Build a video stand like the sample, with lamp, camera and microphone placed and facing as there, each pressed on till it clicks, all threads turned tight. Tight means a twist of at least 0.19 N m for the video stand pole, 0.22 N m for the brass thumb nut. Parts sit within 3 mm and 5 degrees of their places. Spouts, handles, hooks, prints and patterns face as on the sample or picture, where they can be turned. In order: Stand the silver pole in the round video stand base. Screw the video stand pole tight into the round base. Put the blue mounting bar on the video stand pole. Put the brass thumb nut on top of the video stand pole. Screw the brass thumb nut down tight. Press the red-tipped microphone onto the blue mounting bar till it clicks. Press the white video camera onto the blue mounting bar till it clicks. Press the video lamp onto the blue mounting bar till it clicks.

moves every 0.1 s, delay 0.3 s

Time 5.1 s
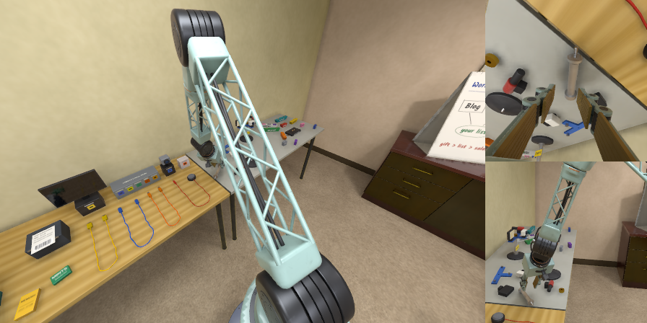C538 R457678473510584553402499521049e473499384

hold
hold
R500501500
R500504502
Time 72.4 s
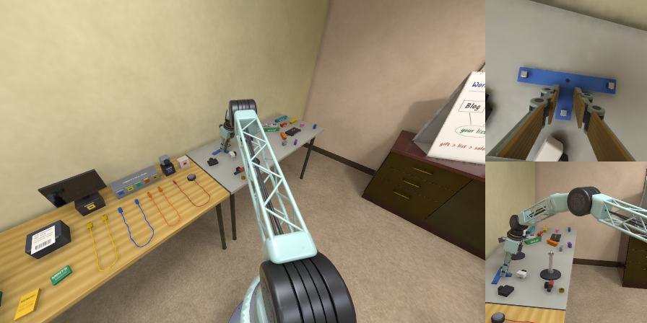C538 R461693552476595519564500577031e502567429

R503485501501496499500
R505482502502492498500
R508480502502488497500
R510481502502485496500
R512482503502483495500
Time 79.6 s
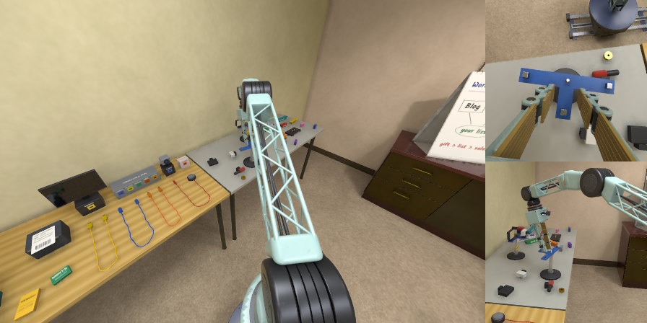C538 R516652517514595473411500454050e516547425

R493492470502499501500
R492500463502499502500
R491511460502500502500
R490519458503500502500
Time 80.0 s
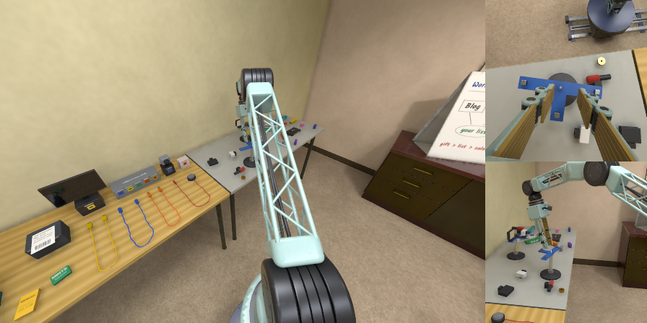C538 R514644510514596474411501454050e515535420

R490525458504499503500
R491528460505499504500
R491530462505499504500
R491532463505499504500
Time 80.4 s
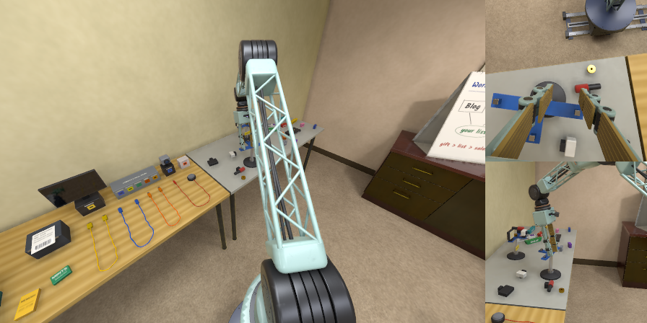C538 R510650493512597479412501453057e514514409

R491534465506498505500
R492535467507498505500
R494533470507499505500
R494529475506499504500
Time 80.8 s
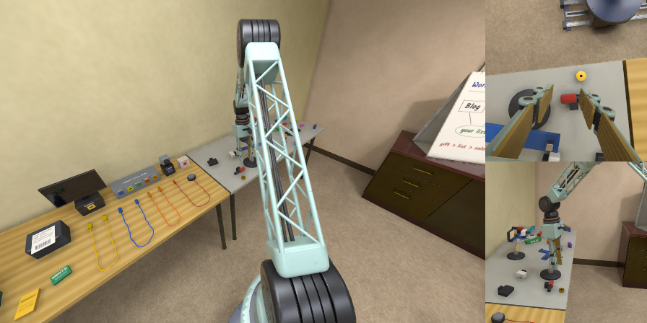C538 R506664476508599488413501451057e513502400

R496521482504499503500
R497514488502499503500
R499507495501500502500
hold
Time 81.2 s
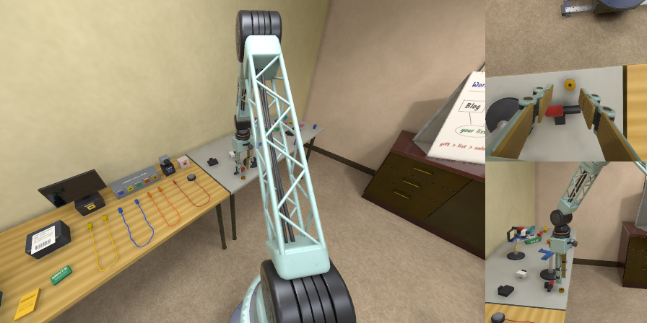C538 R503678464502600499414501449057e512498397

R500500500
hold
hold
R500503500
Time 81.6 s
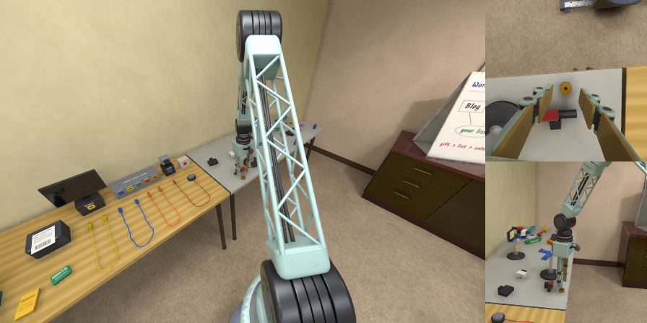C538 R503681462500600501414500449057e513498397

R500508500
R500515501
R501521501
R501523500
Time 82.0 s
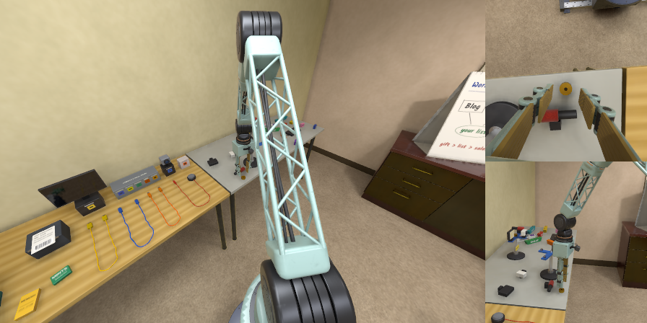C538 R503682462500600500414500449057e513498397

R500520499
R500513499
R500507500
R500502500
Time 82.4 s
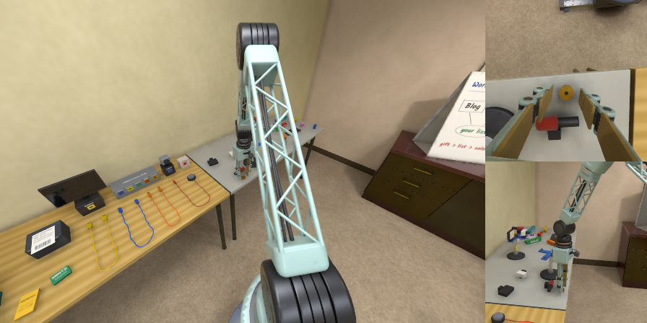C538 R503691462500600500414500449057e512504402

hold
R500500500500500500460
R500500500500500500460
R500500500500500500460
R500500500500500500460
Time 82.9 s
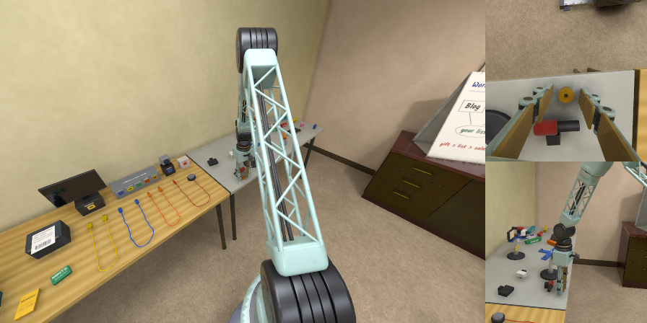C538 R503694462500600500414500449057e512507404

R500500500500500500460
hold
hold
hold
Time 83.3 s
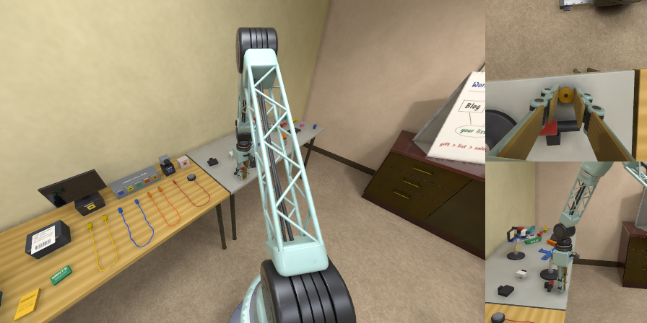C538 R503694462500600500414500449030e512507404

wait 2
R500496501500499500500
R500490501500498500500
R501480504500496500500
R503472507500492500500
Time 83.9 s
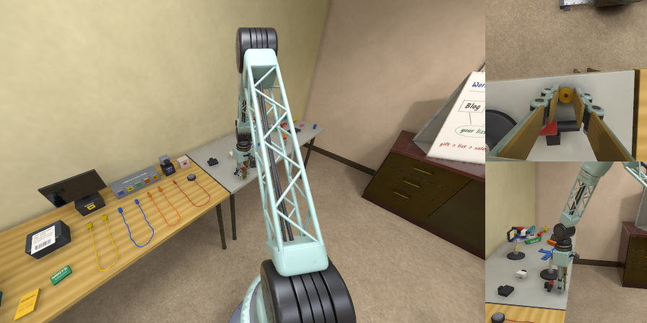C538 R503694462500600500414500448030e512507403

R504465511499488500500
R505461515499485500500
R507460518499482500500
R508461521500481500500
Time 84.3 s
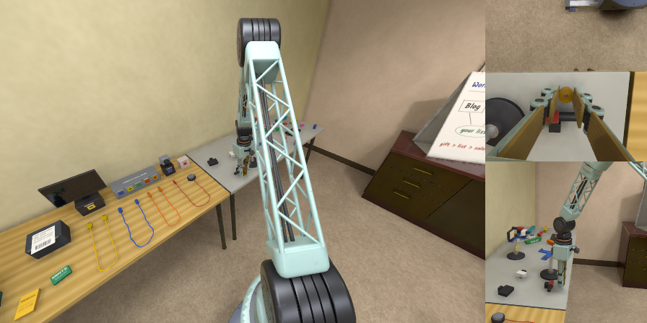C538 R504684464500600501420500441030e513502400

R508463524500481500500
R508465526500481500500
R510467528500482499500
R511469530501482499500
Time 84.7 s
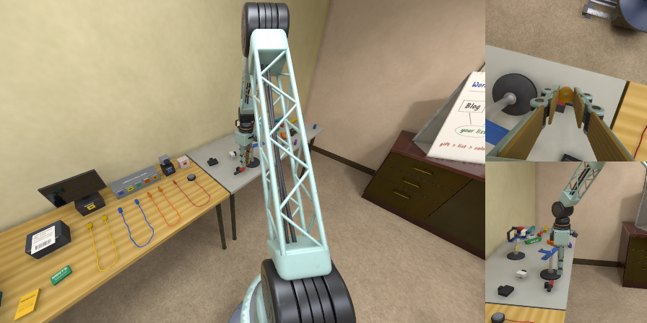C538 R507666472500600500439500421030e517495395

R511472532501481500500
R512476535501481500500
R514483538501481500500
R514489539501482500500
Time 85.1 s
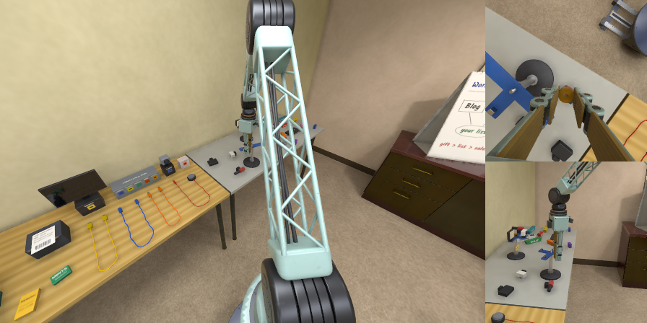C538 R511652485500600499463499407030e520493394

R513496537501484500500
R511500532501486500500
R508504523502489500500
R505504514502493500500
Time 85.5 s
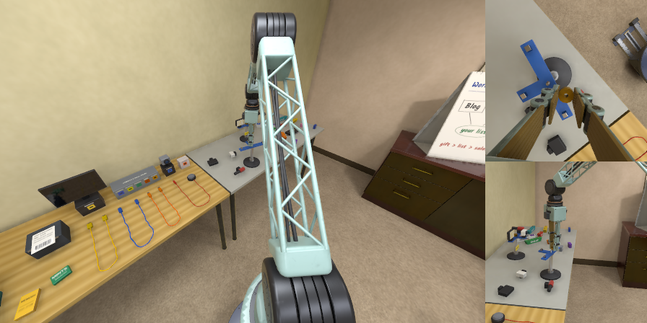C538 R517644500500600498491498400030e523499399

R502503506
hold
hold
R500500500
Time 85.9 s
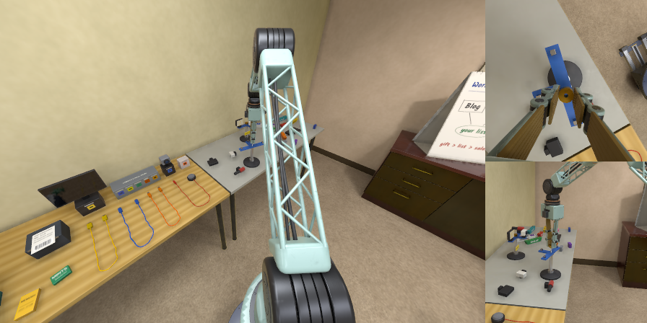C538 R520645509499600499505499400030e525507405

R500501500
R500506500
R500511500
R500511501
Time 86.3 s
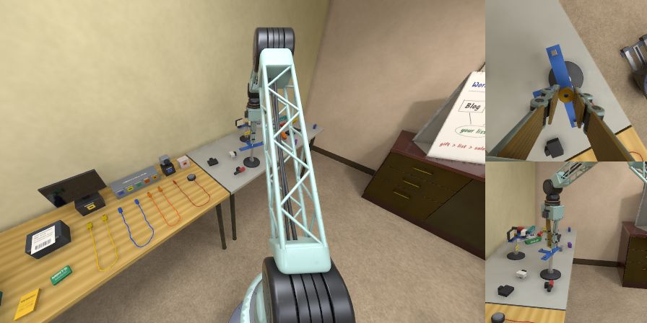C538 R520646509500600500505500400030e525507405

R500507500
R500505500
R500505500
R500505500
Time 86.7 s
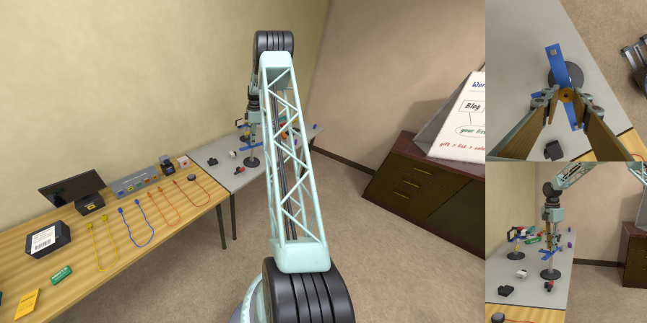C538 R520649509500600499505499400030e525508406

R500505500
hold
R500502500
hold
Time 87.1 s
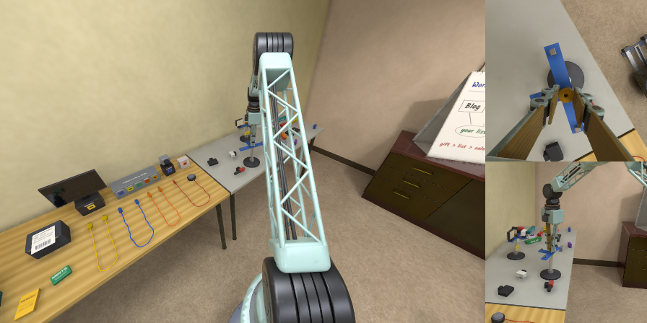C538 R520652509500600500505500400030e525509407

hold
R500502500500517500500
R500502500500534500500
R500502500500540500500
R500502500500540500500
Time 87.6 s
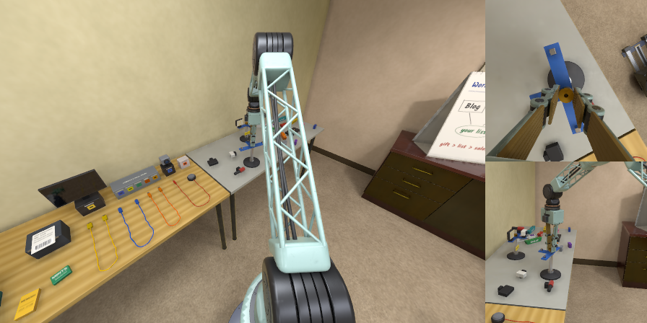C538 R520652509500600500505500400030e525509407

R500502500500541500500
R500502500500541500500
R500502501500540500500
R500502501500541500500
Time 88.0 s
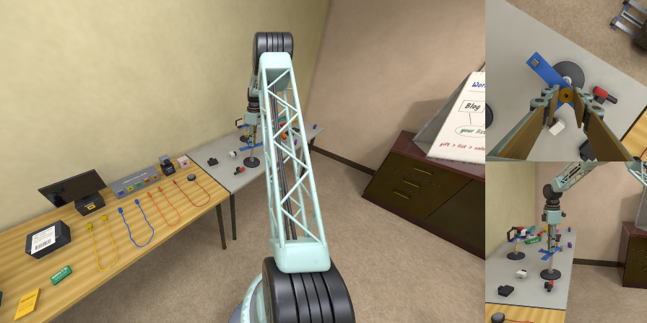C538 R520652509500600500452500412030e525509407

R500501500500541500500
R500501500500540500500
R500501501500540500500
R500501501500540500500
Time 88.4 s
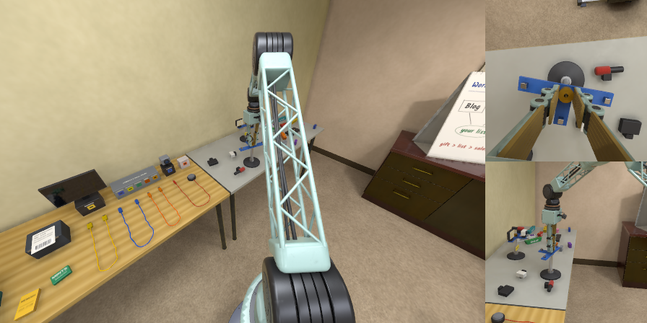C538 R520652509500600500410500456030e525509407

R500501501500540500500
R500501501500540500500
R500501501500540500500
R500501501500541500500
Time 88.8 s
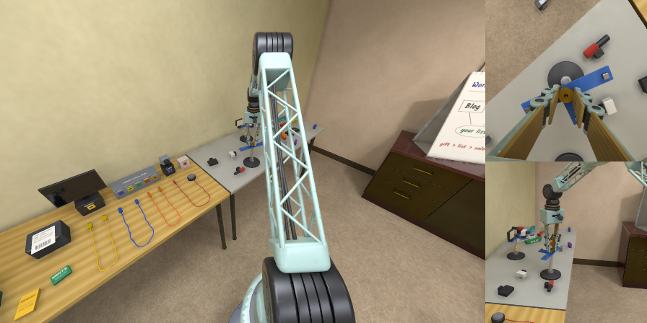C538 R520652509500600500401500515030e525509407

R500501501500540500500
R500501500500540500500
R500501500500540500500
R500501501500540500500
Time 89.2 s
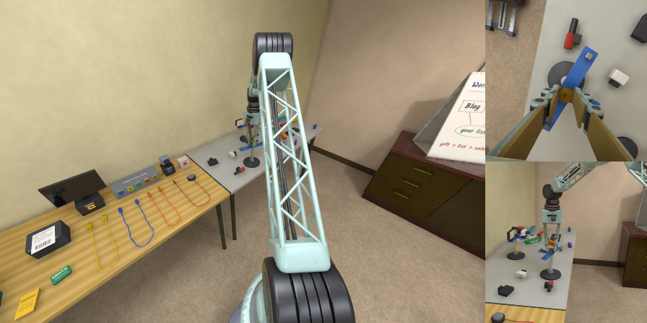C538 R520652509500600500428500570030e525509407

R500501501500540500500
R500501500500540500500
R501501500500540500500
R501501500500540500500
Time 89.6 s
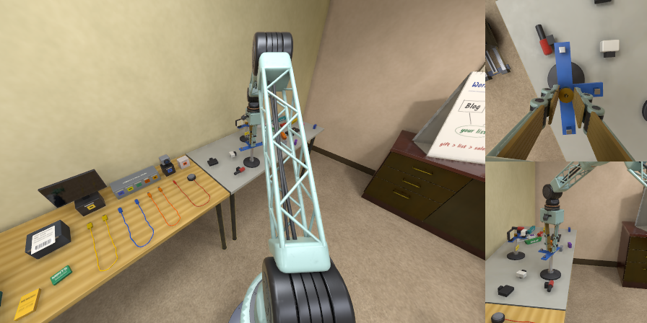C538 R520652509500600500481500598030e525509407

R500501500500540500500
R500501500500540500500
R500501500500540500500
R500501500500540500500
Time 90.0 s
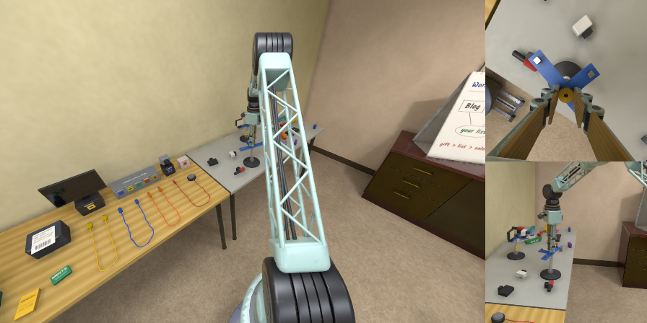C538 R520652509500600500541500591030e525509407

R500501500500540500500
R500501500500534500500
R500501500500518500500
hold
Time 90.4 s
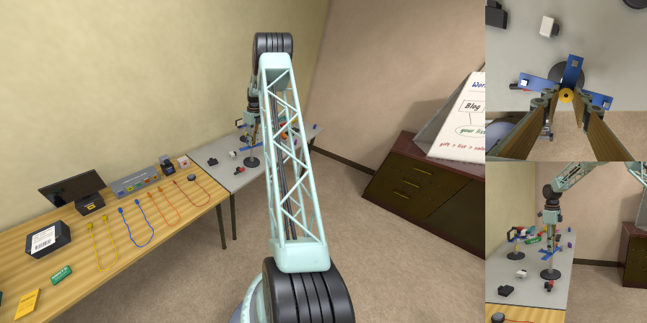C538 R520652509500600500586500552030e525509407

hold
R500501500500500500513
hold
hold
